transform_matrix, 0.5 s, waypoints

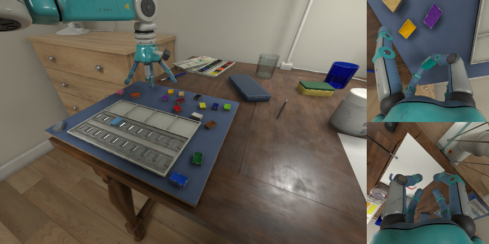R 337 -271 210, 0 1 -100, 0 100 1, 34, tips 0 -24 123, 24 0 123, 0 24 123, -24 0 123. L 558 396 48, 1 1 -100, -84 -54 -1, 24, tips 0 19 122, 83 0 118, 0 -19 123, -83 0 119. Base. Head 29 37. Camera 153 42 266, 70 39 -60, 48 -88 0
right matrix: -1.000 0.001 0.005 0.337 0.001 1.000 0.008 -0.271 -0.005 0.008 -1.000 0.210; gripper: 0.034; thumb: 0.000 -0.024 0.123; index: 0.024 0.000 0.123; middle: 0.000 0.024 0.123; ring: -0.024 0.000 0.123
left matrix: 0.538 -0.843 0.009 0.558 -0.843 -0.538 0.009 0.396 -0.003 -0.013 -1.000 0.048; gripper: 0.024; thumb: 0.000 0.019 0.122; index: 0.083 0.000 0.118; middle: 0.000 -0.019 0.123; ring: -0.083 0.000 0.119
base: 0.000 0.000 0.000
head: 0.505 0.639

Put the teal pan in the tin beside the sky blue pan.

right matrix: -1.000 0.001 -0.001 0.336 0.001 1.000 0.000 -0.270 0.001 0.000 -1.000 0.209; thumb: 0.000 -0.023 0.122; index: 0.024 0.000 0.124; middle: 0.000 0.024 0.124; ring: -0.024 0.000 0.124
left matrix: 0.251 -0.968 0.003 0.440 -0.968 -0.251 -0.005 0.353 0.005 -0.002 -1.000 0.048; gripper: 0.009; thumb: 0.000 0.010 0.119; index: 0.078 0.000 0.121; middle: 0.000 -0.006 0.117; ring: -0.085 0.000 0.117
head: 0.508 0.638
